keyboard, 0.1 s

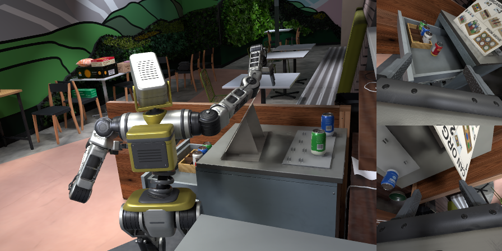R 390 394 1842, 26 91 33, -78 0 62, 81. L -368 630 1677, 80 33 51, 59 -25 -77, 110. Base. Camera 950, -3 31 95, 100 10 0

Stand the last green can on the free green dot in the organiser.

B 0 0 -2.9
